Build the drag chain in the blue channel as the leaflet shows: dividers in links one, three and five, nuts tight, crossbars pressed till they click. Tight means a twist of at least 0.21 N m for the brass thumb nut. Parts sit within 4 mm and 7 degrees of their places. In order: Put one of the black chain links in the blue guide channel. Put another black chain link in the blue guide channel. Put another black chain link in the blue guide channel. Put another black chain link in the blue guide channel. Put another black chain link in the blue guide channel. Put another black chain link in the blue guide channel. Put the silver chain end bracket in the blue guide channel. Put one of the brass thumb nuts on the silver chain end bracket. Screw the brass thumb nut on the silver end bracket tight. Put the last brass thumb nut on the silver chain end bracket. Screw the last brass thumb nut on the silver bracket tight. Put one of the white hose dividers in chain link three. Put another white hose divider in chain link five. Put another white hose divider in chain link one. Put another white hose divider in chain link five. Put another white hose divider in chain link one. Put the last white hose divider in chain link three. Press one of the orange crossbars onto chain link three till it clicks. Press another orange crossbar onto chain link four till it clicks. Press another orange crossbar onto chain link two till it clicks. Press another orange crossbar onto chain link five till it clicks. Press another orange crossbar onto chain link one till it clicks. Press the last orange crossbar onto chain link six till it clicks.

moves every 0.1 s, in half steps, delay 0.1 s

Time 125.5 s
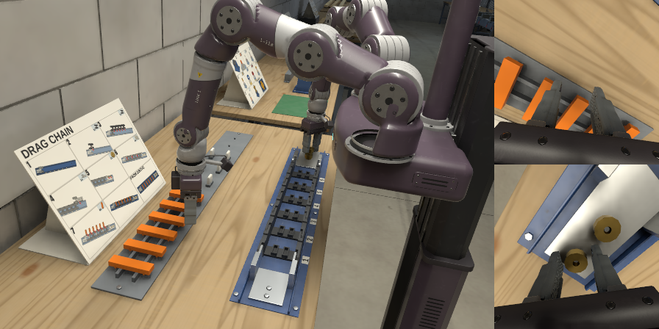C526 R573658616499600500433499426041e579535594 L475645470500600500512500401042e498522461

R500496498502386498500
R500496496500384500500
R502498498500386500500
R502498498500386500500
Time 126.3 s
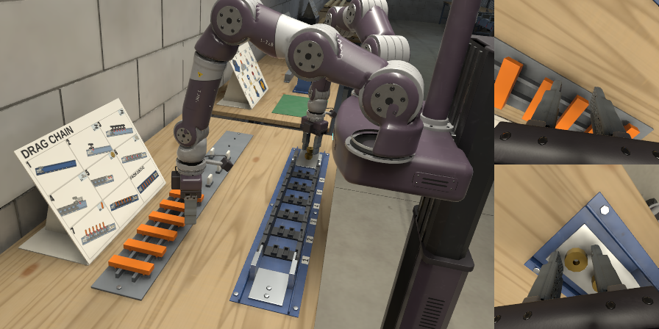C526 R573658616500600500582500443041e579534594 L475645470500600500512500401042e498522461

R502498498500456500500
hold
hold
hold
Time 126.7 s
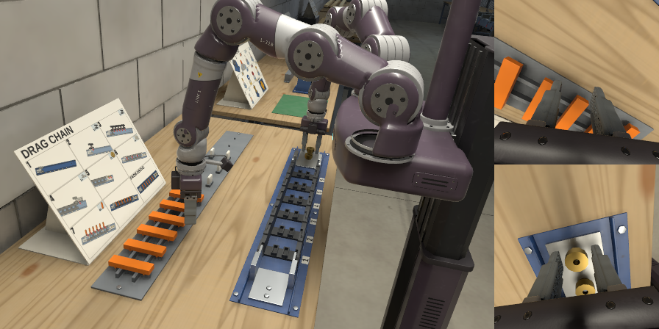C526 R573658616500600500595500470041e579535594 L475645470500600500512500401042e498522461

hold
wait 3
R500498498502500500460
hold
R502498496
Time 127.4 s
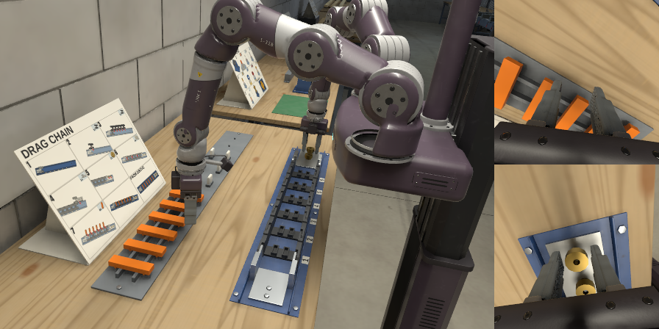C526 R573658616500600501595500470027e579534594 L475645470500600500512500401042e498522461

hold
R502498498500524500500
R502498498500570502500
R502498498500602502500
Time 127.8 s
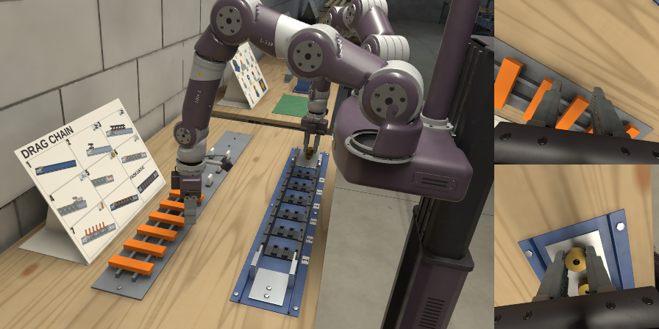C526 R573658616500600500586500449027e579534594 L475645470500600500512500401042e498522461

R502498498500614502500
R502498496500614502500
R502498496500614502500
R502498496500614502500
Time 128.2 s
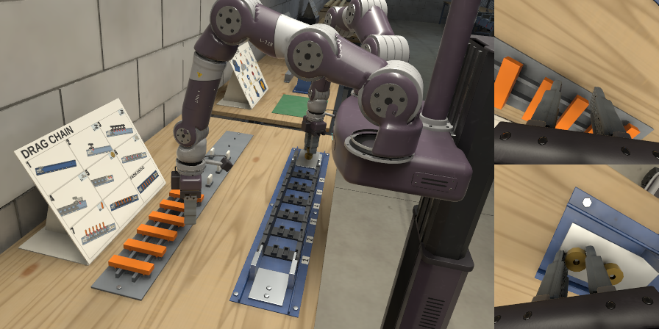C526 R573658616500600500520500402027e579534594 L475645470500600500512500401042e498522461

R502498496500616502500
R502498496500616502500
R502498494500614502500
R502498494500614502500
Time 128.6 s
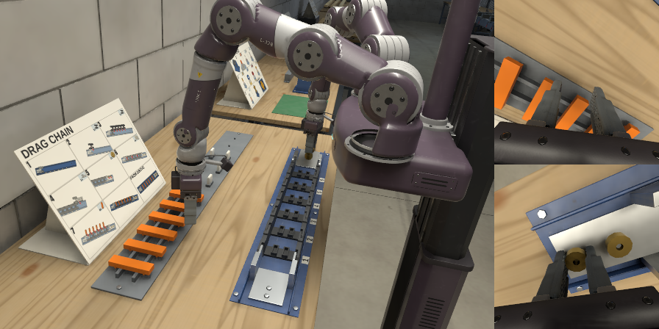C526 R573658616500600501440500420027e579534594 L475645470500600500512500401042e498522461

R502498494500614502500
R502498494500614502500
R502498494498614502500
R500498494498614502500
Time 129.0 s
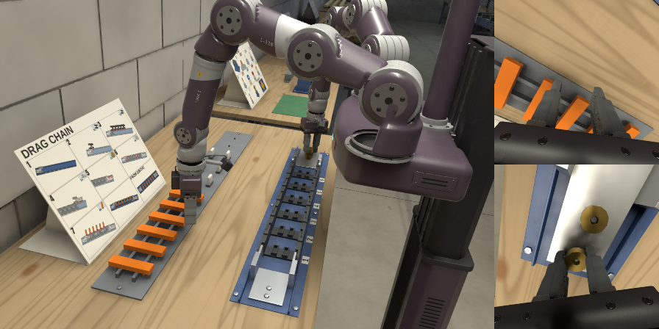C526 R573658616500600501400500492027e579535594 L475645470500600500512500401042e498522461

R500498494500614502500
R500498494500614502500
R500498494500614502500
R500498494500614504500
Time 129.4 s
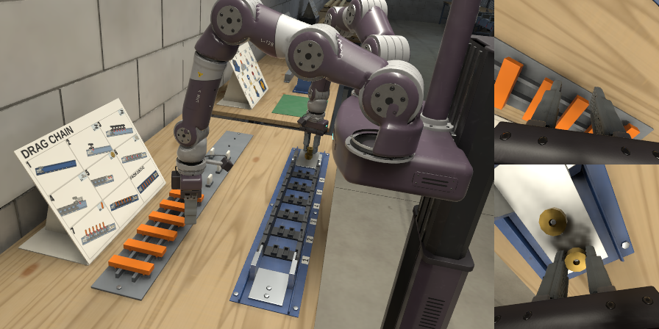C526 R573658616501600500428500569027e578535594 L475645470500600500512500401042e498522461

R500496494500614504500
R500496494500616502500
R498496496500612502500
R498496496500614502500
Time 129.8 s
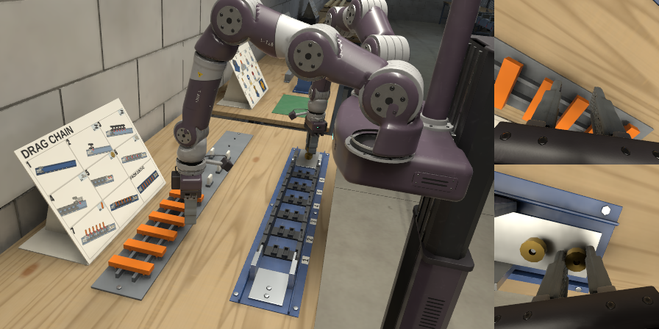C526 R573658616500600500503500600027e579535595 L475645470500600500512500401042e498522461

R498496496500616502500
R498496496500614502500
R498496496500614502500
R500496496500590502500
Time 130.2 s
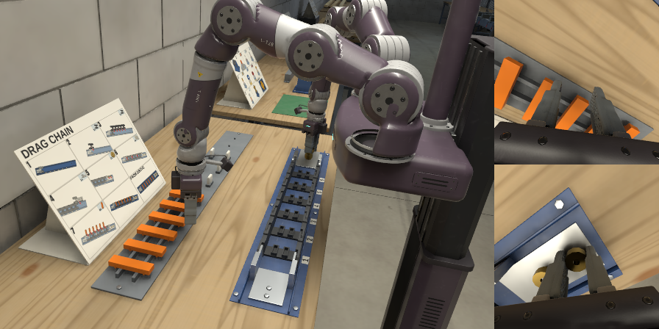C526 R573658616500600500577500564027e579535595 L475645470500600500512500401042e498522461

R500496498500544500500
hold
hold
hold
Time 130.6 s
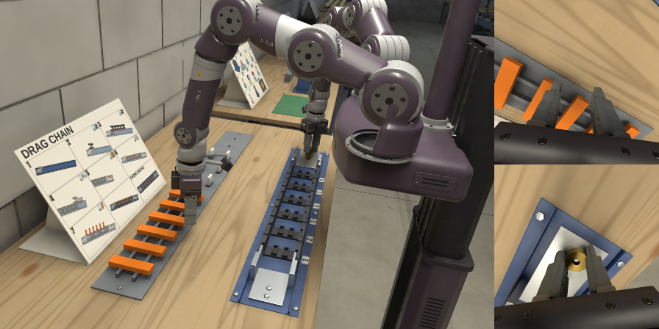C526 R573659616500600500588500548027e579535595 L475645470500600500512500401042e498522461

hold
R500496498500500500514
hold
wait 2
R502498496500492500500
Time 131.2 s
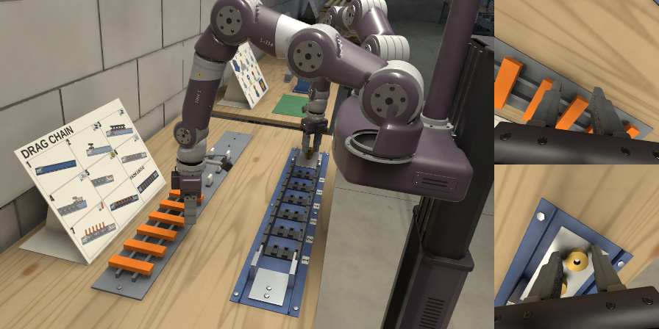C526 R573658616500600500588500548041e578534595 L475645470500600500512500401042e498522461

R502498496502452500500
R500498498502410500500
R500498498500390500500
R500498498500386500500
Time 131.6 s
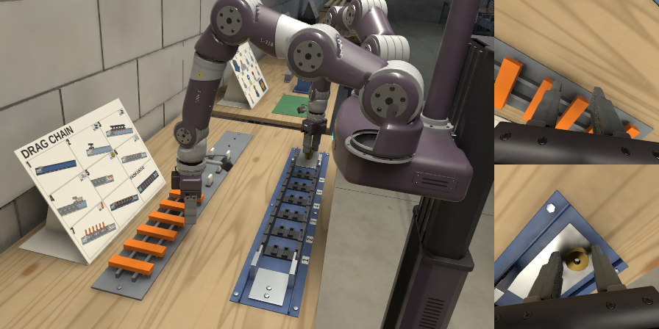C526 R573658616500600501559500581041e578534595 L475645470500600500512500401042e498522461

R502498498500386500500
R502496498500386500500
R502496498500386498500
R500498498500384498500
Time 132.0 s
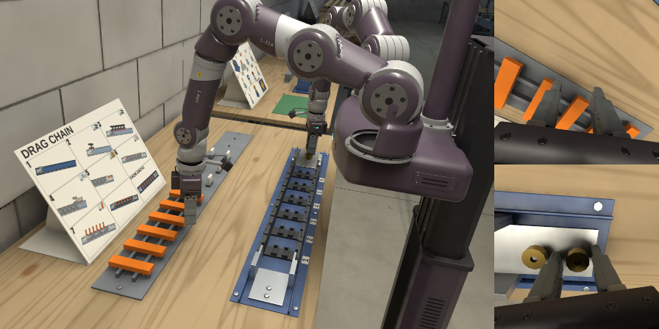C526 R573658616500600500479500598041e579534595 L475645470500600500512500401042e498522461

R500498498500384500500
R502498498500386500500
R502498498500386500500
R500498498500386500500
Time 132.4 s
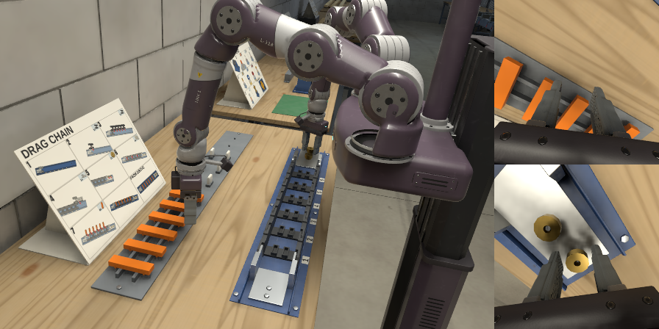C526 R573658616500600500412500548041e579535595 L475645470500600500512500401042e498522461

R500496498500386500500
R502496498502386500500
R502498498502386500500
R502498498500386498500
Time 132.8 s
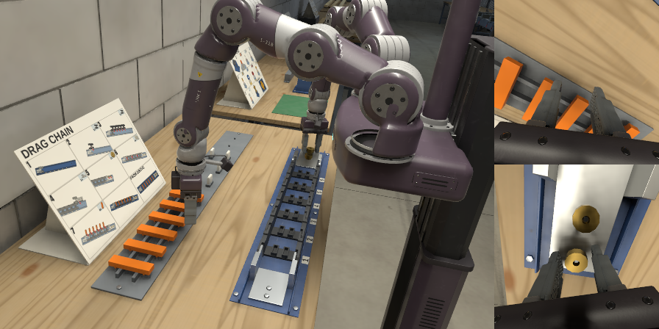C526 R573658616499600500406499467041e579534594 L475645470500600500512500401042e498522461

R500498498500384498500
R500498498500386498500
R502498496500386500500
R502498496500384500500
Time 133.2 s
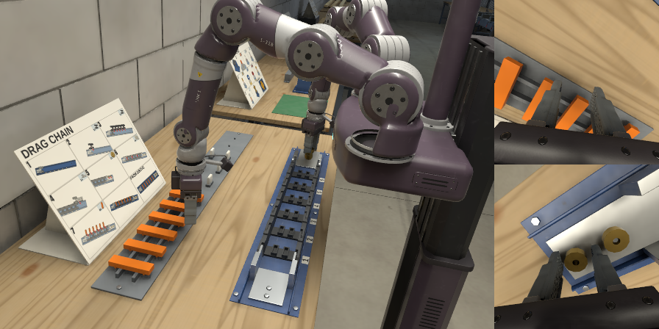C526 R573658616500600500462500407041e579535594 L475645470500600500512500401042e498522461

R502498498502386500500
R500498498502386500500
R500498498502386498500
R500498498500384498500
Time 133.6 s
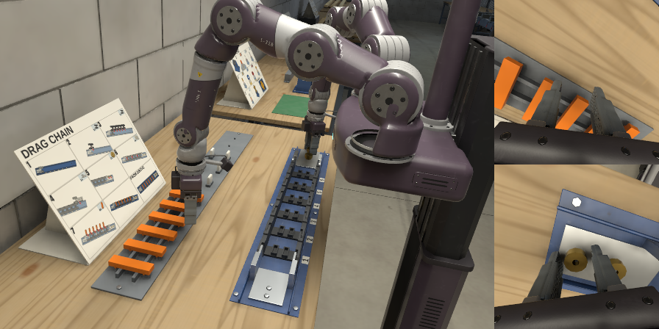C526 R573658616499600500544500410041e579535594 L475645470500600500512500401042e498522461

R502498498500384500500
R502498498500394500500
R502496498502434500500
R500496498502476500500
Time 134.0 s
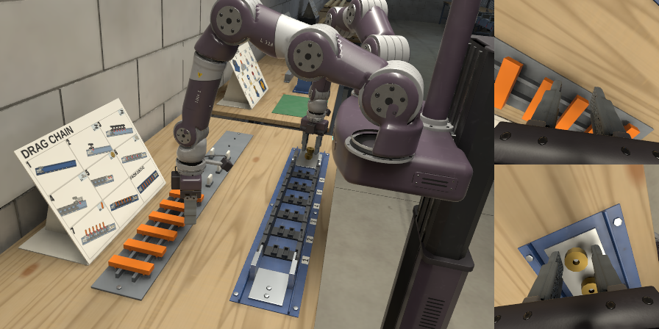C526 R573658616500600500595500468041e579535594 L475645470500600500512500401042e498522461

hold
R502498498500500500500
R502498498
hold
R500498498500500500460
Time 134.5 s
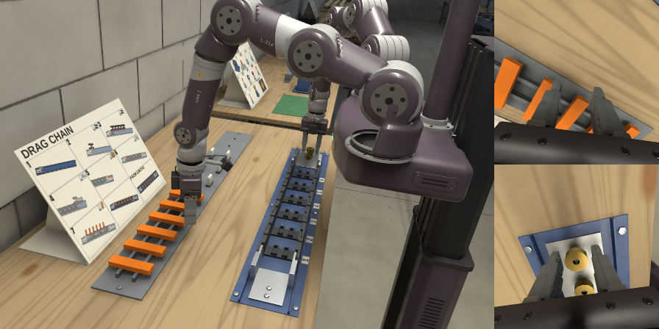C526 R573658616500600500596500472041e579535594 L475645470500600500512500401042e498522461

hold
hold
hold
R502498498500508500500
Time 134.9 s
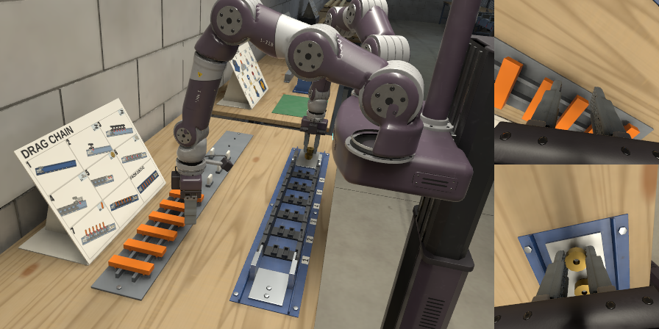C526 R573658616500600500596500473027e579535594 L475645470500600500512500401042e498522461

R502498498500548500500
R502498498500590500500
R502498498500612502500
R502498496500616502500
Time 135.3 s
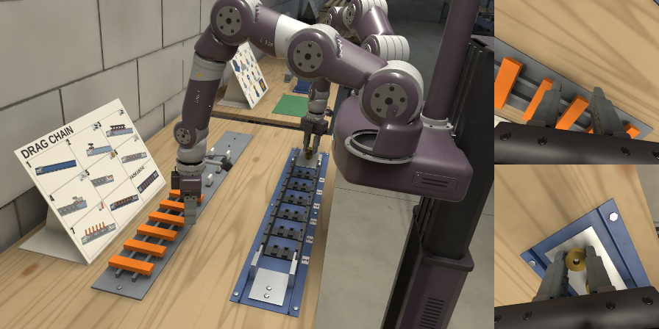C526 R573658616500600500568500427027e579535594 L475645470500600500512500401042e498522461

R502498496500616502500
R502498496500616502500
R502498496500614502500
R502498496500614502500
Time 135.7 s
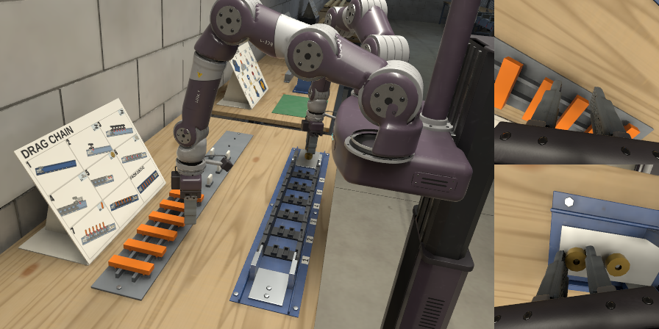C526 R573658616500600500489500401027e579535594 L475645470500600500512500401042e498522461

R502498496500614502500
R502496494500614502500
R502496494500616502500
R502496494500616502500
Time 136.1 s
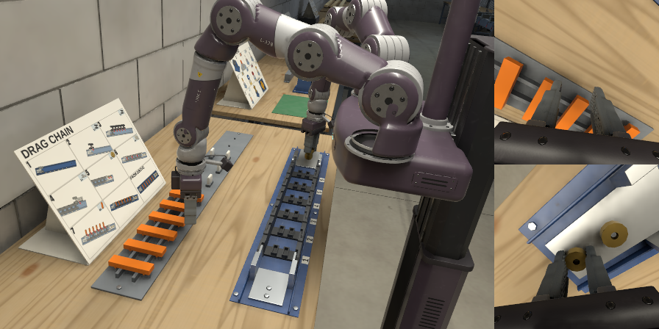C526 R573658616500600501418500442027e579534594 L475645470500600500512500401042e498522461

R502496494498614502500
R502496494498614502500
R500496494498614502500
R500496494500616502500
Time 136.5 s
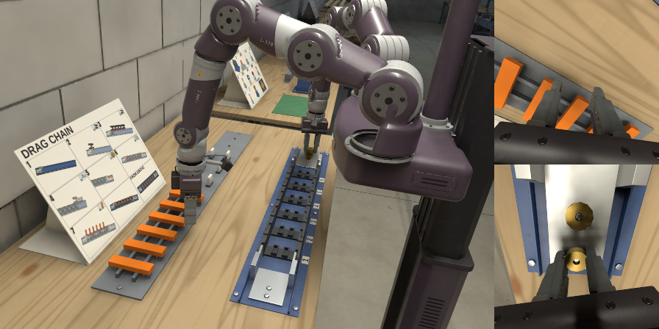C526 R573658616500600501402500522027e579535595 L475645470500600500512500401042e498522461

R500496494500616502500
R500496494500614502500
R500496494500616504500
R500496494500614504500
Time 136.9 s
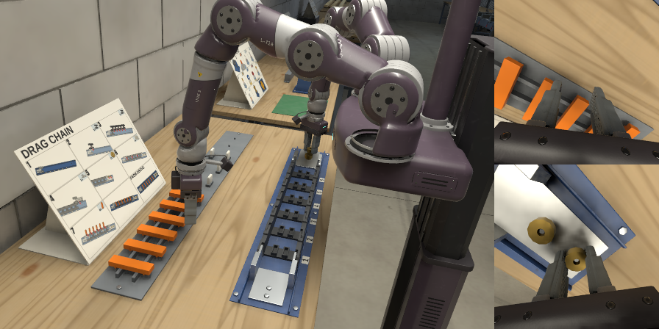C526 R573659616500600500452500588027e579535595 L475645470500600500512500401042e498522461

R500496494500614502500
R498496496500616502500
R498496496500616502500
R498496496500614502500
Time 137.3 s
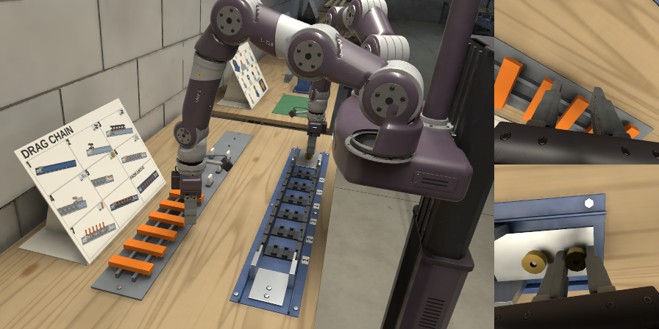C526 R573659616500600500535500594027e579535595 L475645470500600500512500401042e498522461

R498496496500614502500
R500496496500608502500
R500496496500568502500
R500496498500526500500
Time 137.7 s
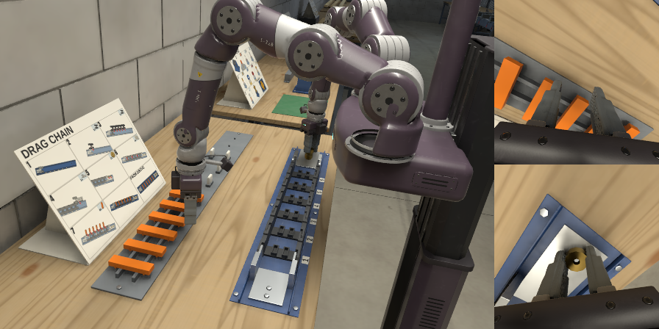C526 R573659616500600500587500549027e579535595 L475645470500600500512500401042e498522461

hold
hold
hold
R500496498500500500514
hold
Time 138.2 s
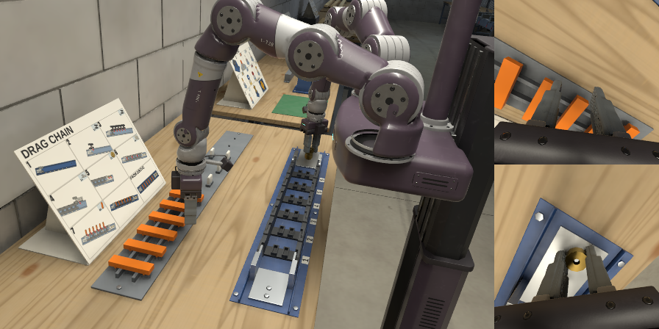C526 R573659616500600500588500547027e579535595 L475645470500600500512500401042e498522461

hold
hold
R502498496500492500500
R502498496500452500500
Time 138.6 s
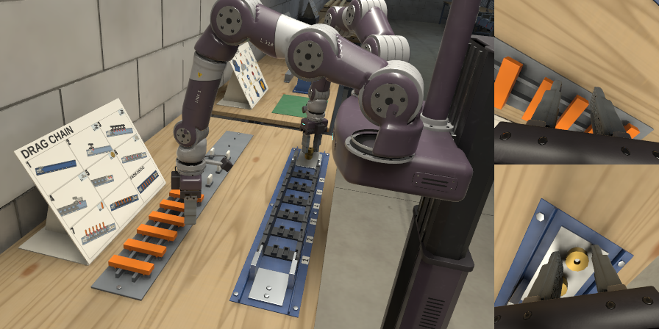C526 R573658616500600500588500547041e578534595 L475645470500600500512500401042e498522461

R500498498500410500500
R500498498500390500500
R500498498502384500500
R502496498502384500500
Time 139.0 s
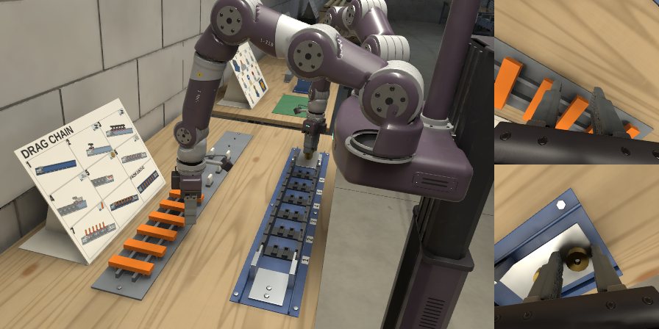C526 R573658616500600500542500591041e578534595 L475645470500600500512500401042e498522461

R502496498500386500500
R502498498500386500500
R502498498500386500500
R500498498500386498500
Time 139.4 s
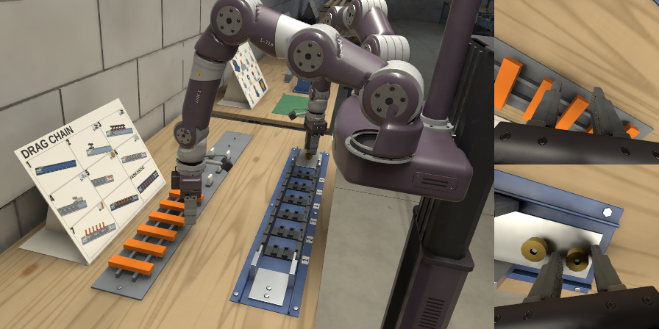C526 R573658616499600500459499591041e579534595 L475645470500600500512500401042e498522461

R500498498500386498500
R500498498500386500500
R502496498500386500500
R502496498500386500500
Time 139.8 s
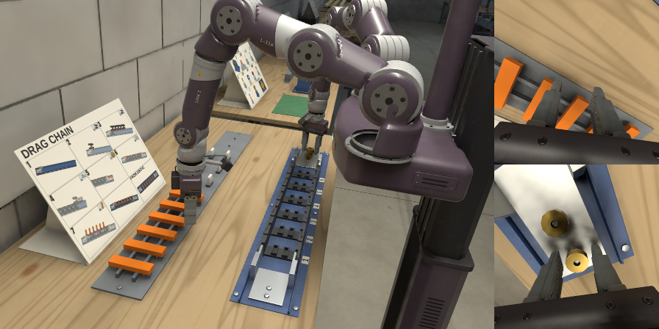C526 R573658616500600500405500530041e579535595 L475645470500600500512500401042e498522461

R502498498500386500500
R500498498502386498500
R500498498502386498500
R500498498500386500500
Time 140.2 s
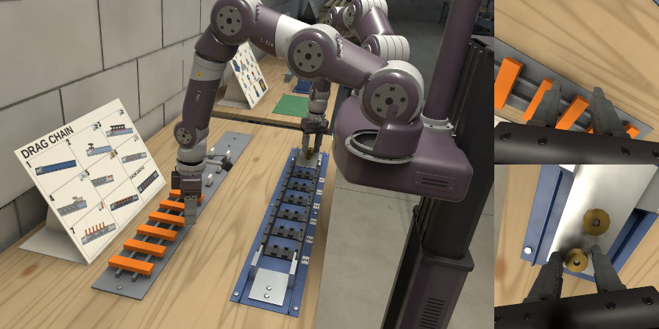C526 R573658616500600500414500449041e578534594 L475645470500600500512500401042e498522461

R502498498500386500500
R502496498500386500500
R502496498502386498500
R502498498502386498500
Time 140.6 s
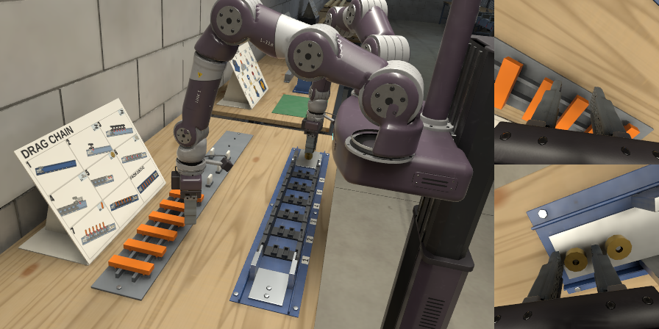C526 R573658616499600500481500402041e579534594 L475645470500600500512500401042e498522461

R500498496500384498500
R500498496500384500500
R502498498500386500500
R502498498500388500500
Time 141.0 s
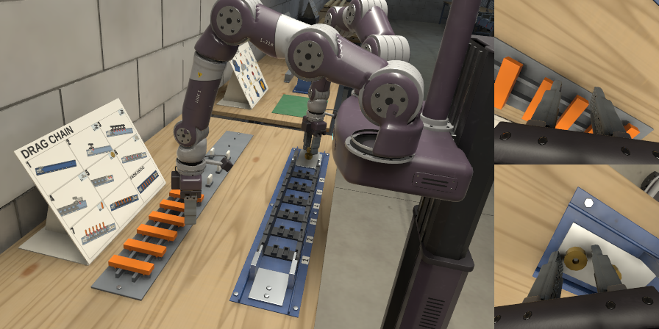C526 R573658616500600500562500421041e579535594 L475645470500600500512500401042e498522461

R502498498500394500500
R500498498502432500500
hold
hold
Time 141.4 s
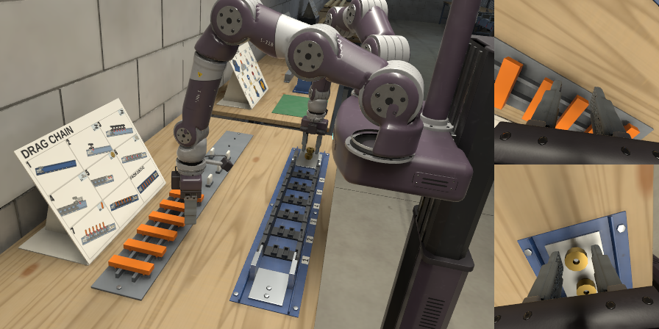C526 R573658616500600500596500471041e579535594 L475645470500600500512500401042e498522461

R502498498500500500500
hold
R502498498500500500460
hold
hold
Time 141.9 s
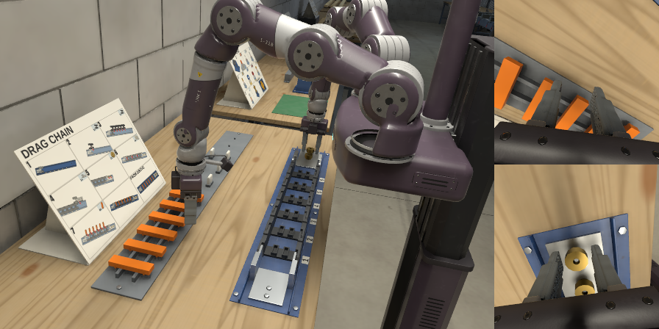C526 R573658616500600500596500471028e579535594 L475645470500600500512500401042e498522461

hold
R500496496500508500500
R500496496500546500500
R500496496500588500500
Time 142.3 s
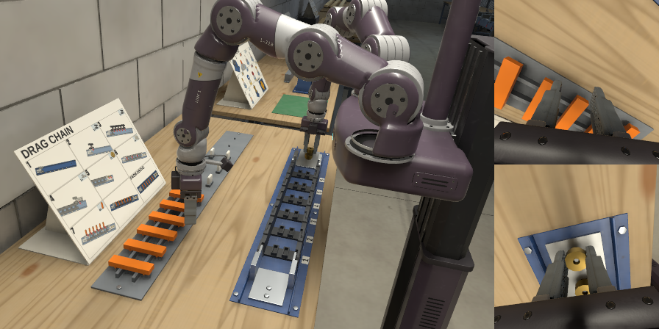C526 R573658616500600500594500466027e579535594 L475645470500600500512500401042e498522461

R502496496500610502500
R502496496500612502500
R502496496500614502500
R502496496500612502500
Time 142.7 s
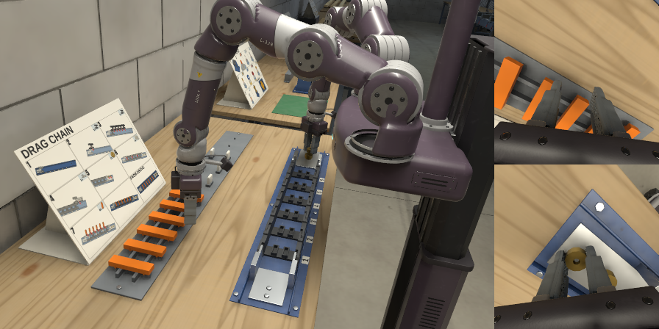C526 R573658616500600500542500409027e579535594 L475645470500600500512500401042e498522461

R502496496500612502500
R502496496500612502500
R502496496500612502500
R502496496500614502500
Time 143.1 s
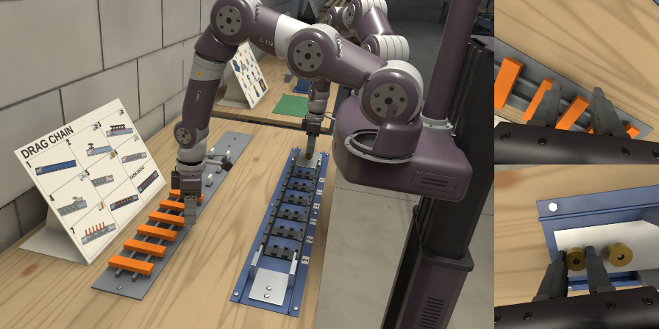C526 R573658616500600500461500408027e579535594 L475645470500600500512500401042e498522461

R502496494500612502500
R502496494500614502500
R502496494498614502500
R500496494498606502500
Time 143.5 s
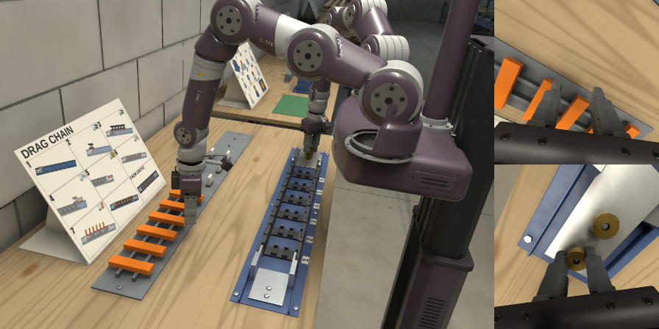C526 R573659616500600501406500467027e579534595 L475645470500600500512500401042e498522461

R500496494498566502500
hold
R500496494500504502500
hold
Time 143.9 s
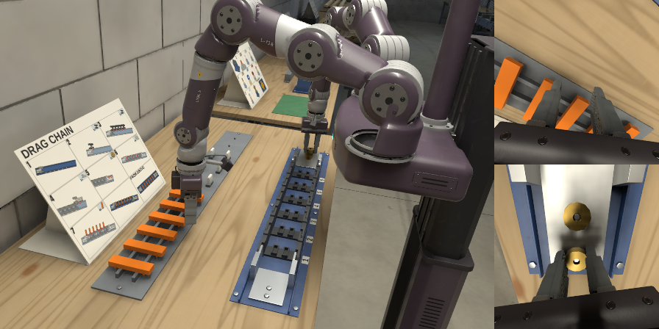C526 R573659616500600500400500506027e579535595 L475645470500600500512500401042e498522461

hold
R500496494500548502500
R500496494500596502500
R500496494498616502500
